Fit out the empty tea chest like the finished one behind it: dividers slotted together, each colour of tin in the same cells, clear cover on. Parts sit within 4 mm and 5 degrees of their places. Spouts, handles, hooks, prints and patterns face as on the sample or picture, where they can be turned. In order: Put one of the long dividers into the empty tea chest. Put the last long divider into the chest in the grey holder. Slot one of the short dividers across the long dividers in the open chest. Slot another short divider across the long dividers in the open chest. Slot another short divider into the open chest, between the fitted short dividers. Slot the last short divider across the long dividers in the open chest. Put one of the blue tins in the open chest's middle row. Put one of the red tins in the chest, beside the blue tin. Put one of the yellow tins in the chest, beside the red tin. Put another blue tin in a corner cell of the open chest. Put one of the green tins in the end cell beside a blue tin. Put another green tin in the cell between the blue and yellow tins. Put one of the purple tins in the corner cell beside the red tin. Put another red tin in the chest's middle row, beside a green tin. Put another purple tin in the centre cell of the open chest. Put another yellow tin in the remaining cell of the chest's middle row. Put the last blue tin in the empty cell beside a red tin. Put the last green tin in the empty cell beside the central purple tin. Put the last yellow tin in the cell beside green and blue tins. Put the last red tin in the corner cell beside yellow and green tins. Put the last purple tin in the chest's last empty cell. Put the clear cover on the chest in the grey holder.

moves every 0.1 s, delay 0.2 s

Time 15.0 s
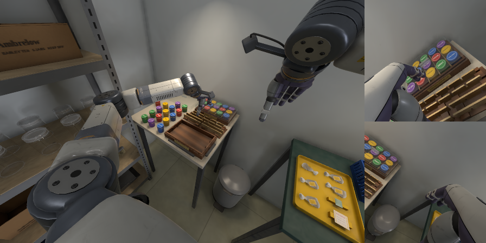C541 R567552327500600500564500577096t515488623i521606624m504606625r487607622l472604602e607517243 L532602400508599509434512426095t515509624i523401625m506398625r490460566l479461560e435566351

R515500488 L513541516t500488500i500512500m500512500
L507533511t500487500i500513500m500512500
L502518505t500487500i500512500m500512500
L501507502t500489500i500512500m500512500
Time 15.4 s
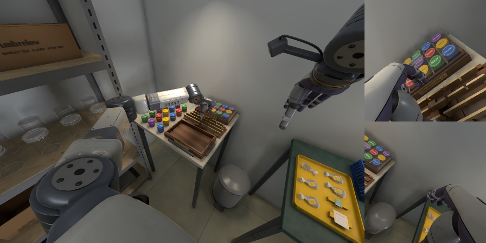C541 R575552320500600500564500577096t515488623i521606624m504606625r487607622l472604602e611518237 L537618406508599509434512426062t515492624i524418625m506414625r490460566l479461560e441572352

L501500500t500490500i500512500m500512500
Lt500491500i500512500m500512500
Lt500490500i500505500m500512500
Lt500490500i500506500m500505500
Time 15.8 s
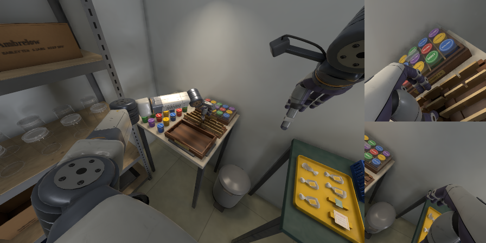C541 R575552320500600500564500577096t515488623i521606624m504606625r487607622l472604602e611518237 L538621407508599509434512426033t515479624i524433625m506429625r490460566l479461560e442573352

Lt500494500m500505500
Lt500496500m500504500
Lt500499499m500502499
Lt501492498i499504499m500504498r500500498l500500499
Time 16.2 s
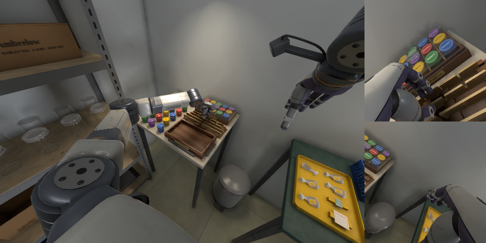C541 R575552320500600500564500577096t515488623i521606624m504606625r487607622l472604602e612518237 L538621407508599509434512426015t515469625i524440626m506438626r490460566l479461560e442573352

Lt500497499i500501499m500502499r500500499
Lt500493498i499504499m500504499r500499498l500500498
Lt501490496i499505498m500505498r500500497l500500497
Lt501489496m500505498r500500497l501500497
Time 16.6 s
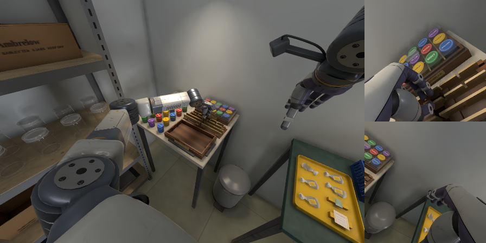C541 R575552320500600500564500577096t515488623i521606624m504606625r487607622l472604602e611518237 L538621407508599509434512426007t516464623i523443625m506442624r490460565l479461559e442573352

Lt501494498m500503499r500500497
Lt499509504i501494502m500495503r500500502l500500502
Lt499510504r500500502
Ll500500503
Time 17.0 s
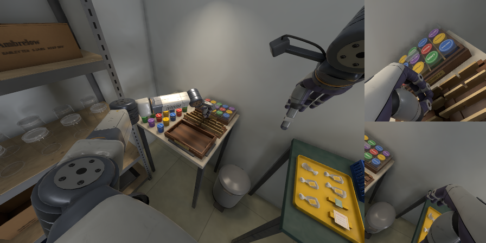C541 R575552320500600500564500577096t515488623i521606624m504606625r487607622l472604602e611518237 L538621407508599509434512426000t516456621i523446624m506446623r490460562l479461556e442573352

Lr500500502
hold
hold
L500506500
L500512500e501501500
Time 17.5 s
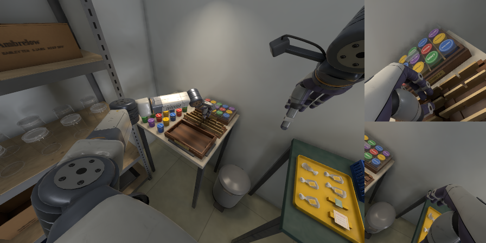C541 R575552320500600500564500577096t515488623i521606624m504606625r487607622l472604602e611518237 L538621407508599509434512426010t515466624i524440625m506441625r490460566l479461559e442573352

L500516500
L500514500
L500509500
hold
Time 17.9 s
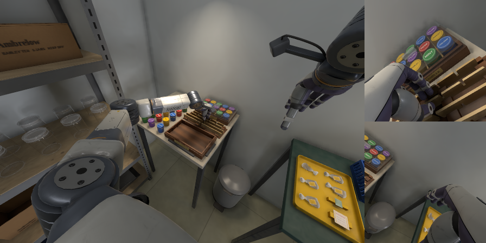C541 R575552320500600500564500577096t515488623i521606624m504606625r487607622l472604602e611518237 L538625407508599509434512426010t515466624i524440625m506441625r490460566l479461559e442574352

hold
Lm501499500
hold
Lt500495500i500505500m500505500
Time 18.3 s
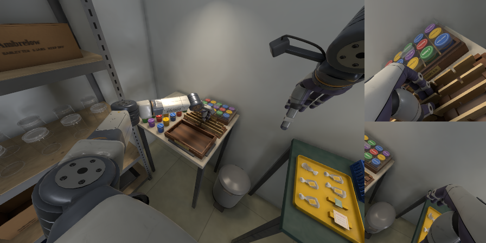C541 R575552320500600500564500577096t515488623i521606624m504606625r487607622l472604602e611518238 L538627407508599509434513426010t515466624i524440625m506441625r490460566l479461559e442575352

hold
Lt500495500i500506500m500505500
Lt500495500i500506500m500505500
Lt501492497i499504498m500504498
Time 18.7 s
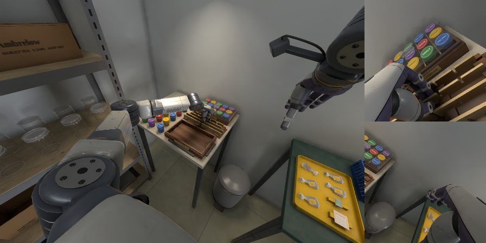C541 R575552320500600500564500577096t515488623i521606624m504606625r487607622l472604602e612518238 L538627407508599509434513426003t515462625i524444626m506445626r490460566l479461559e442574352

Lt503476489i497511494m499511493r500499498l500500498
Lt505463478i495517490m498517488r500500497
Lt506461476i496519490m498518488l501500497
Lt505462477m498519488r500500497
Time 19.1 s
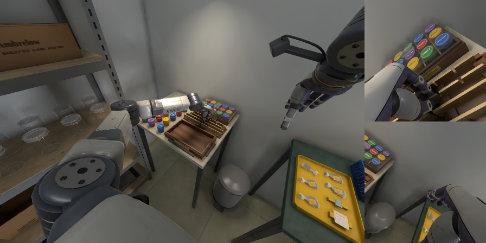C541 R575552320500600500564500577096t515488623i521606624m504606625r487607622l472604602e611518237 L538627407508599509434512426000t515460624i524446625m507446625r490460565l479461558e442575352

Lm498518489r500500497l501499497
Lt506463478i496520490m498519489l502502501
Ll502503503
hold
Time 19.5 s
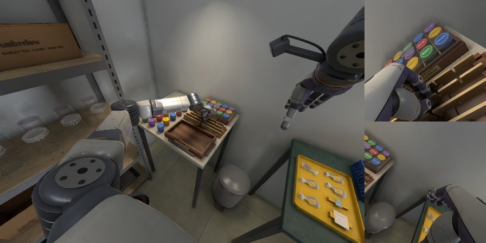C541 R575552320500600500564500577096t515488623i521606624m504606625r487607622l472604602e611518237 L538627407508599509434512426000t514459623i521446625m506446625r490460561l479460555e442575352

Ll502502503
Li494520490l502502504
hold
hold
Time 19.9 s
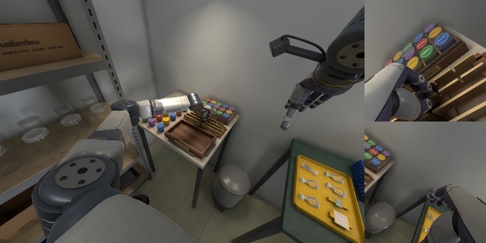C541 R575552320500600500564500577096t515488623i521606624m504606625r487607622l472604602e611518237 L538627407508599509434512426000t516459623i525447625m506446625r491460561l481464559e442575352

hold
hold
hold
L500489500
L499478499
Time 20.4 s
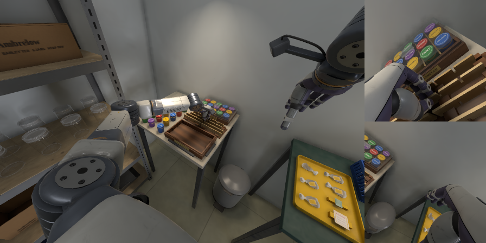C541 R575552320500600500564500577096t515488623i521606624m504606625r487607622l472604602e611518237 L538627407508599509434512426000t515459623i523446625m506446625r491460561l482466561e442575351

L497468496
L492469489
L483478477499500501500
L472491465498499501500
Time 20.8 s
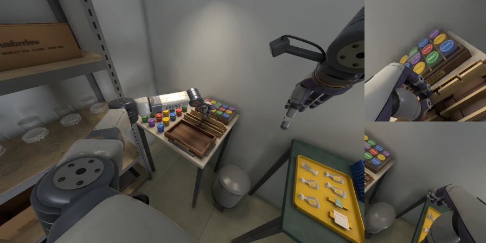C541 R575552320500600500564500577096t515488623i521606624m504606625r487607622l472604602e611518237 L537617405508599509434513426000t515459623i523446625m506446625r491460561l482466561e439571352

L467499458498498501500e461491488
L465502456499498501500
L466501456499498501500
L466502456498499501500
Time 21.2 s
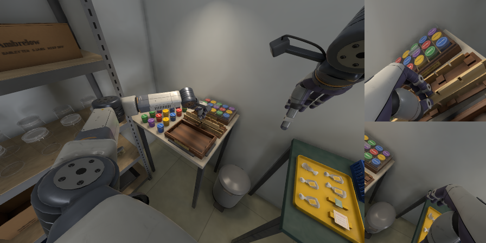C541 R575552320500600500564500577096t515488623i521606624m504606625r487607622l472604602e612518237 L525614390507599508436511424000t515459623i523446625m506446625r491460561l482466561e425568347

L467501457498499501500
L468501460498499501500
L475504468498499501500
L483506478499499501500
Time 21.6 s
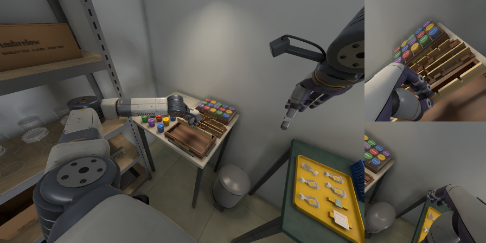C541 R575552320500600500564500577096t515488623i521606624m504606625r487607622l472604602e612518237 L512615374506600507437509423000t515459623i523446625m506446625r491460561l482466561e411564340

L492505489
L497502496
hold
hold
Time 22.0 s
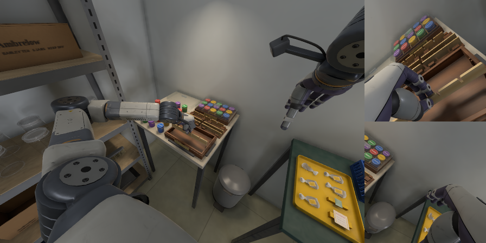C541 R575552320500600500564500577096t515488623i521606624m504606625r487607622l472604602e611518237 L507616368505600506438508422000t515459623i523446625m506446625r491460561l482466561e406562337

hold
L500502500502500501500
L500504501505501501500
L500504500504501501500
L500501500
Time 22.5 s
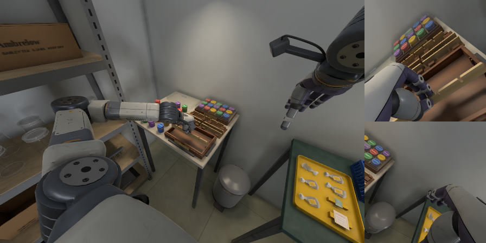C541 R575552320500600500564500577096t515488623i521606624m504606625r487607622l472604602e611518237 L507617368504600509437510423000t515459623i523446625m506446625r491460561l482466561e407563337

hold
hold
L500502500501500500500
L500504500
L501506499
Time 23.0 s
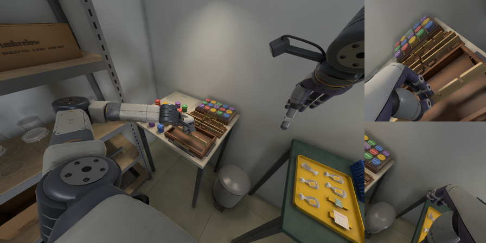C541 R575552320500600500564500577096t515488623i521606624m504606625r487607622l472604602e611518237 L507617368504599510437510423000t515459623i523446625m506446625r491460561l482466561e407563337

L502505499
L501504499
L500504500499500499500
L499505500498500498500
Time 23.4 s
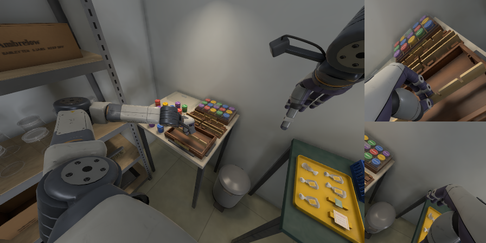C541 R575552320500600500564500577096t515488623i521606624m504606625r487607622l472604602e611518237 L508619368504599511437511423000t515459623i523446625m506446625r491460561l482466561e407564337

L499505501498500498500
L499504501
hold
hold
